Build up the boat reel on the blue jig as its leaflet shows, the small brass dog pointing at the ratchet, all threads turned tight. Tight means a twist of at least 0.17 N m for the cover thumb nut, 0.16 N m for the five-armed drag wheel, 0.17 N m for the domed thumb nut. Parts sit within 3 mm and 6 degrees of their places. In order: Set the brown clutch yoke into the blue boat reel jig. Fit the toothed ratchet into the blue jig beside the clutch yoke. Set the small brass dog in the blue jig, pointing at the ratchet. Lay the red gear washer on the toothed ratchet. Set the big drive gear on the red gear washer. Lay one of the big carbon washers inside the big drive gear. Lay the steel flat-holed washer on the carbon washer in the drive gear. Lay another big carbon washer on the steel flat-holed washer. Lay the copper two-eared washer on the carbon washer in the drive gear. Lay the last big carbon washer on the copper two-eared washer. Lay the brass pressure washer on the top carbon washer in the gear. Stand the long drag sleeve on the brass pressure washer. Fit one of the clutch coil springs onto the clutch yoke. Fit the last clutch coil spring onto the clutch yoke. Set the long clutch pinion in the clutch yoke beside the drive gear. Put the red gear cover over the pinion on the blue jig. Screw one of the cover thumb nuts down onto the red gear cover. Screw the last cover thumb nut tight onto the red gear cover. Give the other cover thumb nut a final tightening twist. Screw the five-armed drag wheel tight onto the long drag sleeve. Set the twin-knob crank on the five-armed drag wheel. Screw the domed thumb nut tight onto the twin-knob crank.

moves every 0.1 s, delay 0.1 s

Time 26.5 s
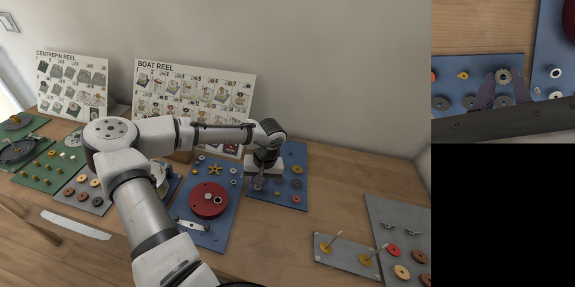C543 R535640351500600500401500513027e453561319 E518543

R476466497500498500500e480479479
R463467496499495500500e473481471
R454471495499492500500e468485464
R450475495500491500500e468488460
R447478495500490500500e470490458
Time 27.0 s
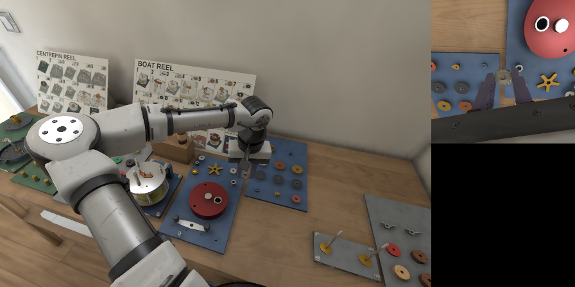C543 R521624349500600500400500505027e441552307 E518543

R446481494499490500500e473491457
R446484494499489501500e475494457
R446485495500489501500e480495459
R445486495500490500500e482496458
R445487494500490500500e485497459
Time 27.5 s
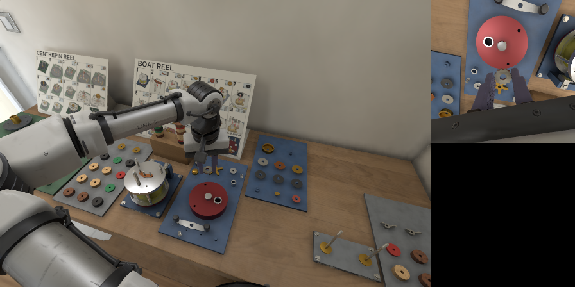C543 R491613347500600500401500486027e427548283 E518543

R444489494500489501500e488498462
R444490495500489501500e491499465
R444491494500490500500e493500468
R447493494500492500500e494502472
R452495495500495500500e496502478
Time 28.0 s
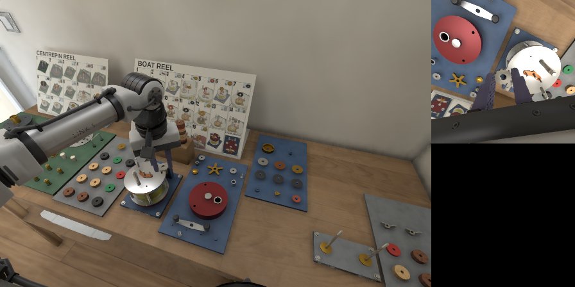C543 R461607344500600500406501467027e420547263 E518543

R462499497500497501500
R475502498
R487503498
hold
hold
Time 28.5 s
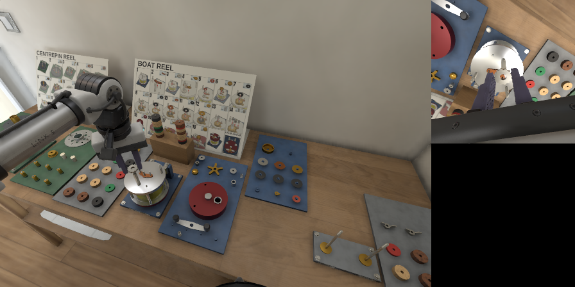C543 R443607342500600500408500462027e419549255 E518543

hold
hold
hold
R501500501
hold
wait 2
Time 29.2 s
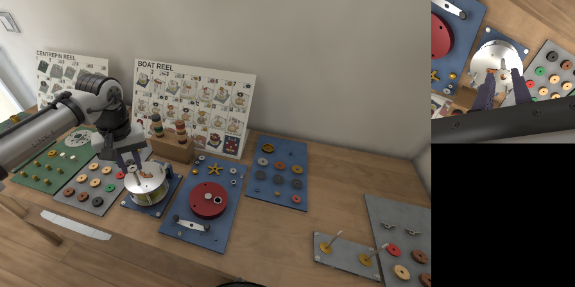C543 R444607342500600500408500462027e419549255 E518543

R501503500
R501506499500499499500
R500508499
R500508500500499500500
R500507500
R500508500
